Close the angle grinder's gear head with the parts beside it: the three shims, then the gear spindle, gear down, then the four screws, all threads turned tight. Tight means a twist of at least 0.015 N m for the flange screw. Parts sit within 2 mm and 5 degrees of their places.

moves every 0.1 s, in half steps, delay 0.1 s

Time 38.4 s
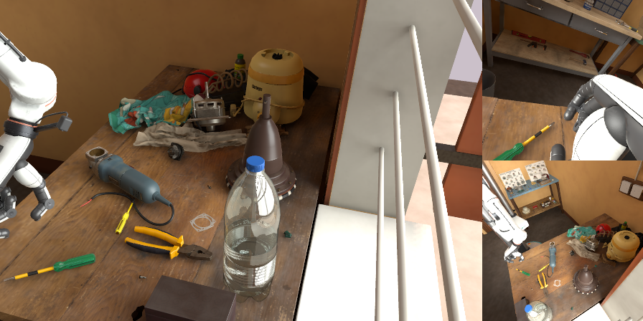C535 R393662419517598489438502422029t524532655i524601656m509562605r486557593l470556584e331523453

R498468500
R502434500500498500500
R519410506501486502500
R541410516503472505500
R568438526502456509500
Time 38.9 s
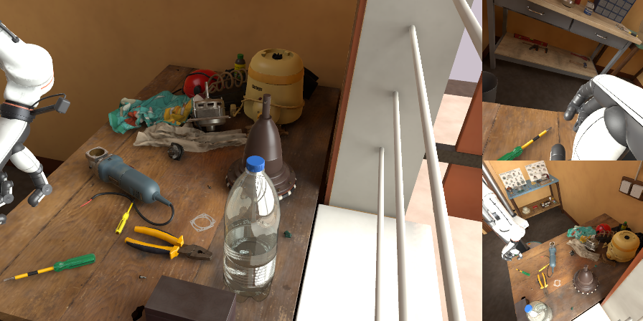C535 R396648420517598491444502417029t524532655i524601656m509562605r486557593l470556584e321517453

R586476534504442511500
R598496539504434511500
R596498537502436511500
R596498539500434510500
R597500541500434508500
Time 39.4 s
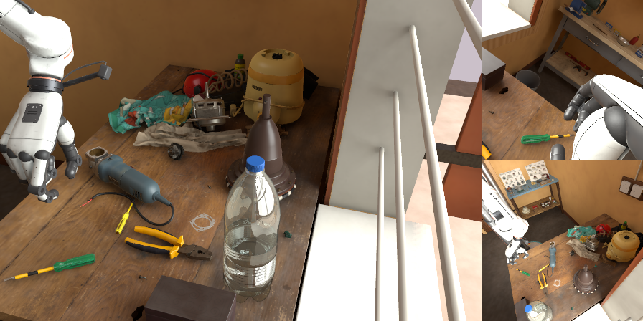C535 R420642430508600500495501400029t524532655i524601656m509562605r486557593l470556584e328521456

R597500541499434506500
R593498540498434501500
R595498541501432496500
R591498540506436491500
R588498537509438486500
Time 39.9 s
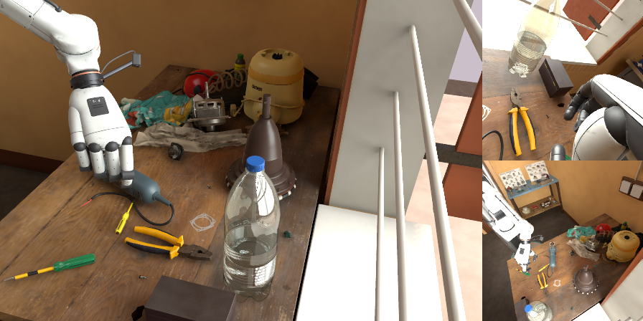C535 R446643441502600502555501417029t524532655i524601656m509562605r486557593l470556584e335525456

R584498534514438485500
R571498529513448487500
R559498520513460489500
R546496515511468490500
R537496511508474492500
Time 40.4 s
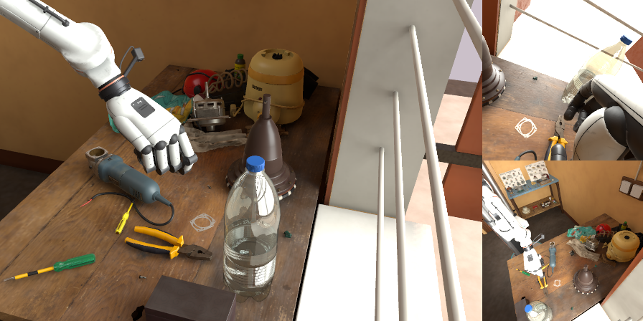C535 R466643450506599513588501452029t524532655i524601656m509562605r486557593l470556584e341530452

R531496509508478492500
R529500509508480494500
R529500509507482496500
R527500508509482498500
R530498511509480496500
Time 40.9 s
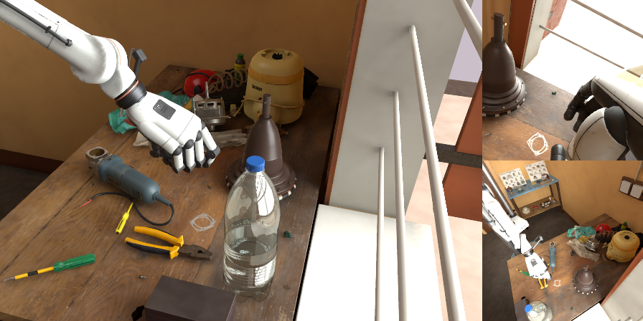C535 R475643454506598520596500471029t524532655i524601656m509562605r486557593l470556584e347535449

R534500512509476496500
R540508513509474498500
R544520514511472496500
R541554516511472496500
R534588514509476498500
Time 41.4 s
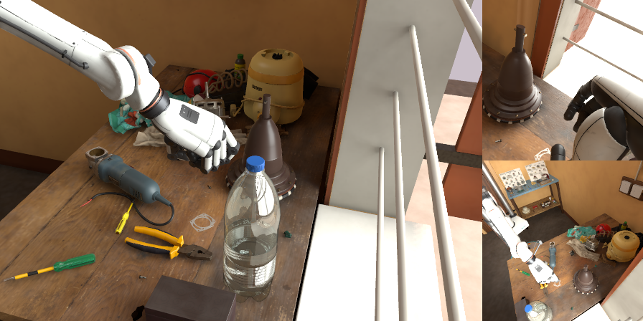C535 R486646458501596528600500496029t524532655i524601656m509562605r486557593l470556584e358549445

R519612508507488497500
R504614501
R496594499
R496570499
R498538500500500498500
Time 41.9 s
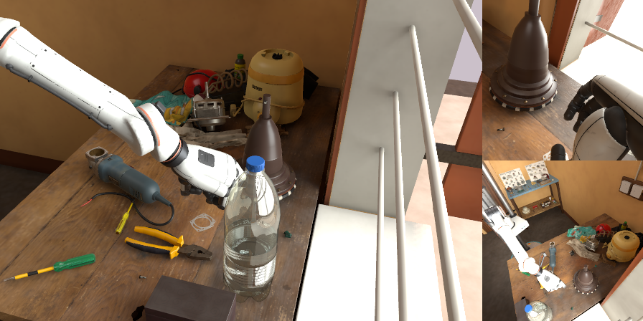C535 R489673460499595531600500504029t524532655i524601656m509562605r486557593l470556584e367565443

hold
hold
hold
hold
hold
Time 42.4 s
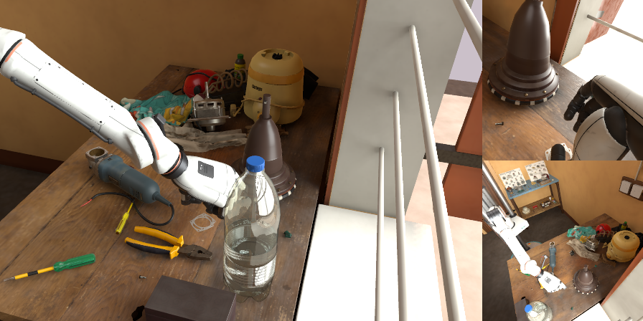C535 R489676460499595531600499504029t524532655i524601656m509562605r486557593l470556584e367566443

hold
R498498501
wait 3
R496498499
R495498497 B501501500
R491498494 B503503500
R490498491 B505504500
R488498489 B507505500
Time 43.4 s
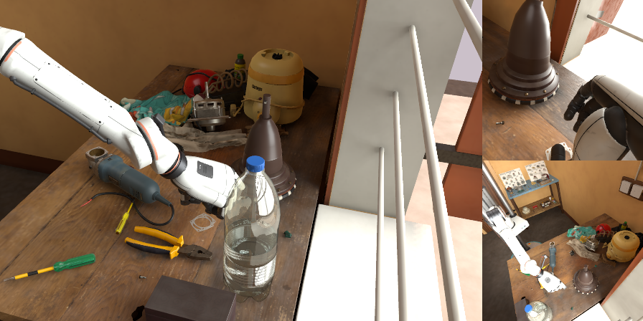C535 R489676460499595531600499504029t524532655i524601656m509562605r486557593l470556584e368565444

R485498484 B508506500
R484498482 B508507500
R482498481 B509508500
R480498481 B511509500
R478498479 B512509500
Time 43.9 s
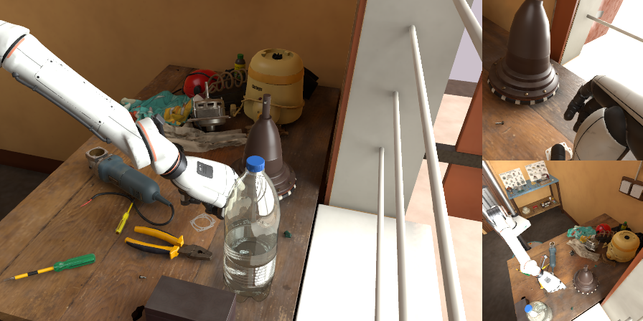C535 R489676460500595531600499504029t524532655i524601656m509562605r486557593l470556584e370562446

R478498479 B512509500
R477498476 B512510500
R477496476 B512510500
R476498478 B512510500
R476498478 B512510500
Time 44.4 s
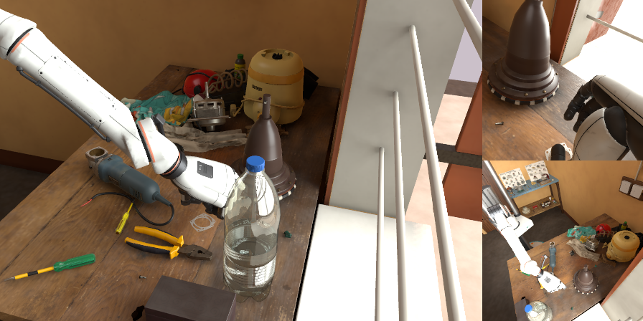C535 R489676460500595531600499504029t524532655i524601656m509562605r486557593l470556584e374558449

R480498481 B511509500
R481498483 B510508500
R481498483 B509507500
R483498484 B508507500
R487498487 B507506500
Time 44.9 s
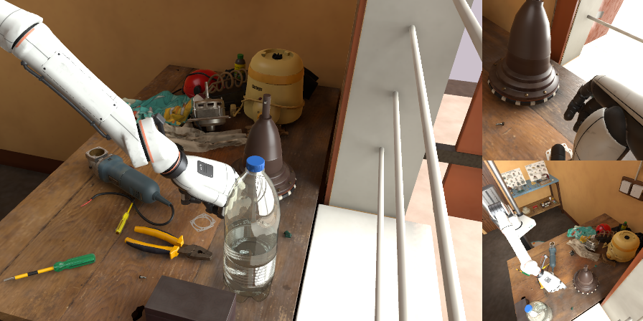C535 R489676460500595531600499504029t524532655i524601656m509562605r486557593l470556584e376555452

R490498491 B506505500
R491498494 B504503500
R493498494 B503502500
hold
hold
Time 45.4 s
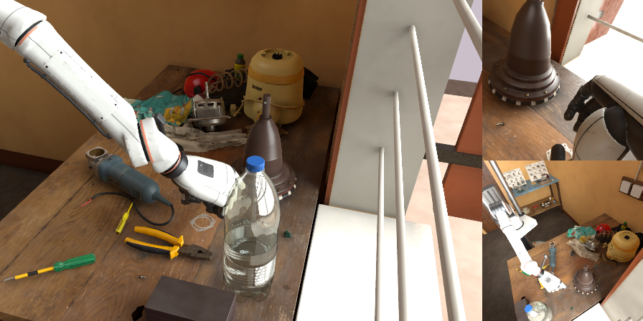C535 R489676460500595531600499504029t524532655i524601656m509562605r486557593l470556584e378554453

hold
R511502488500504500500
R524504475500508500500
R528506469500510500500
R527506473500508498500
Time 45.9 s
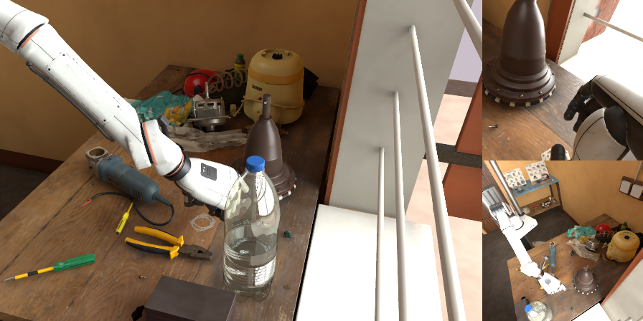C535 R493677457500595531600500501029t524532655i524601656m509562605r486557593l470556584e379558451

R516502485500506498500
hold
hold
hold
R504518511498494500500
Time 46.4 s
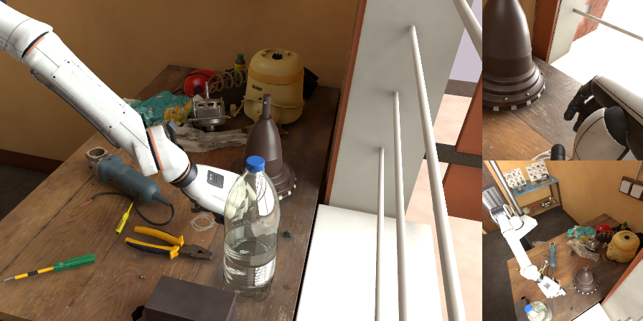C535 R496678454502595531600499497029t524532655i524601656m509562605r486557593l470556584e380560451

R505538522500490500500
R502546519500492500500
R501534506
R500518500500500498500
hold
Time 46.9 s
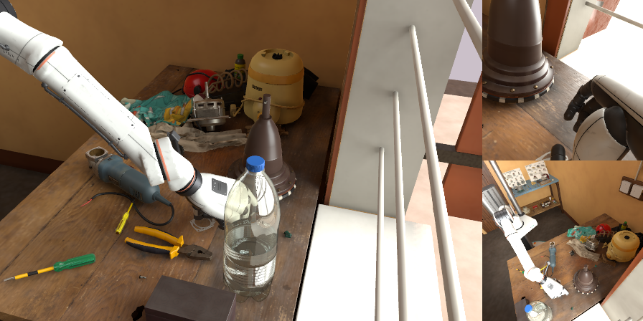C535 R497687457500595531600499503029t524532655i524601656m509562605r486557593l470556584e384567451

hold
hold
hold
hold
hold
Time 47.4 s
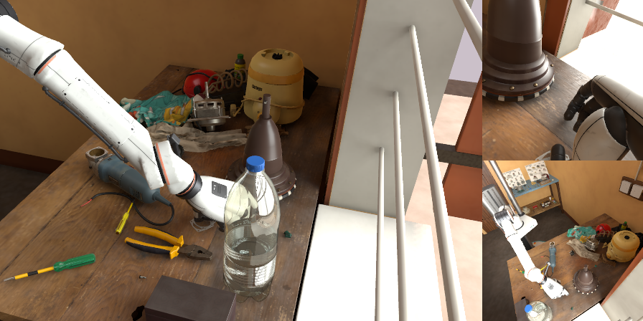C535 R497688457500595531600499503029t524532655i524601656m509562605r486557593l470556584e383567451

hold
hold
R498500501
hold
R498502501
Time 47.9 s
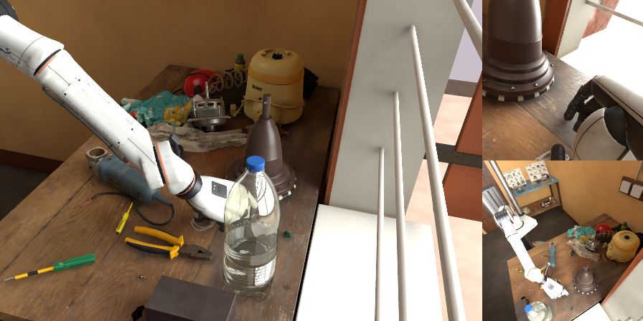C535 R497688457500595531600499503028t524532654i524601656m509562605r486557593l470556584e384567451

Rt499500500
hold
R498500500
hold
R500500500
R506500499
R516500502500500502500
R524500502t499500501
R534500502
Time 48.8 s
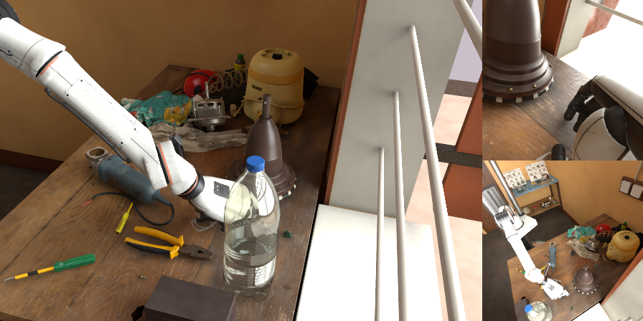C535 R500688457499595531600500503028t523532654i524601656m509562605r486557593l470556584e385571451

R541500501500500498500
R545500502i499501500
R547500503
R542500504
R538500503
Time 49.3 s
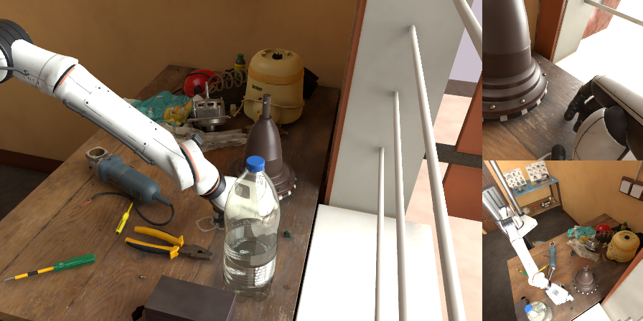C535 R512688457498595531600501503029t523532655i523601656m509562605r486557593l470556584e389586452

R530500503
R520500501
R510500500
Rt500501499
hold
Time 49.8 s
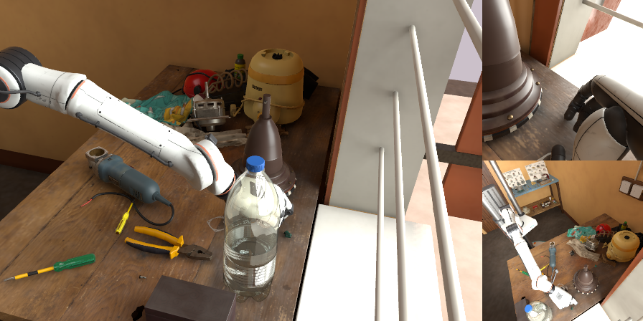C535 R518688457499595531600500503029t523532655i523602656m509562605r486557593l470556584e390595452

hold
Rt501501500i500500501
Rt501502500
hold
Rt500499501
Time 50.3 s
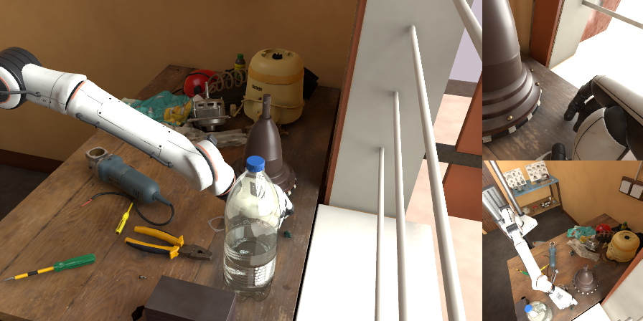C535 R518688457500595531600499503026t524534654i523601656m509562605r486557593l470556584e390594452

R496494501500504500500
R492484500498510500500
R484480500496520501500t500498500
R475484500494532501500
R473492502492538500500
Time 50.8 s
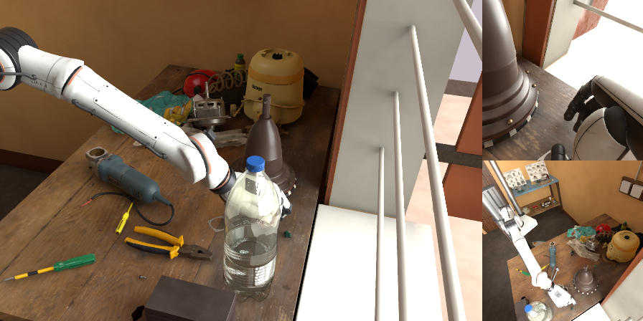C535 R515685457504596529599500487029t524532655i523601657m509562605r486557593l470556584e388579455

R475496500491532502500
R479496501493526503500
R483498502495522503500
R487498501495518503500
R490498500496516501500
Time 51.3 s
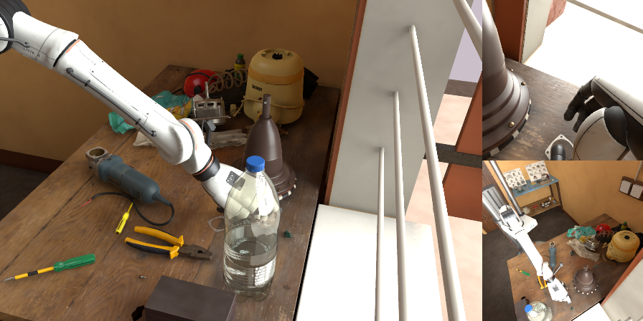C535 R511685457509597523593500463029t524531655i523601657m509562605r486557593l470556584e386568460

R489496502496516501500
R487496501496514501500
R490496500496514501500
R490498500495516503500
R487498501495518503500
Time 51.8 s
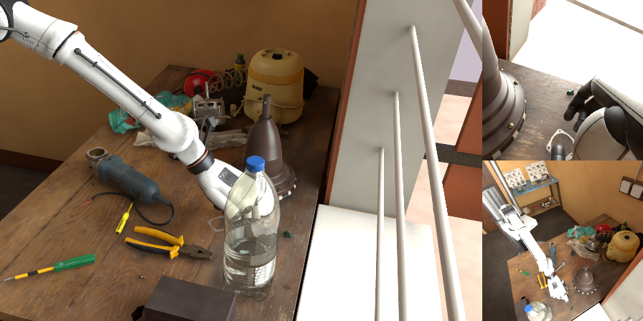C535 R508685457512597519586500449029t524531655i523601657m509562605r486557593l470556584e385565464

R486496499495522503500
R486496499495526503500
R485496501495526503500
R485496501495522503500
R492498500
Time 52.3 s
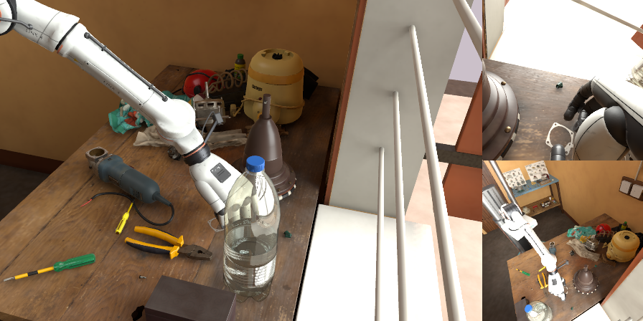C535 R504685456513598514573500432029t524531655i523601657m509562605r486557593l470556584e384563469

hold
hold
hold
R514498483506508491500t500507500i500496500
R529502466512516484500t501508500
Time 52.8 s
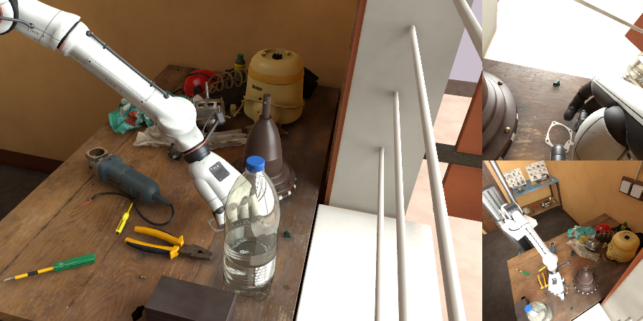C535 R506684455516598514571499429027t524533655i523600657m509562605r486557593l470556584e385564468

R526512467513514487500i501495500
R517516481509508490500i501495500
R506510491t500502500i501495500
R500502498500502498500
R500498500500502498500t500499499i500498499
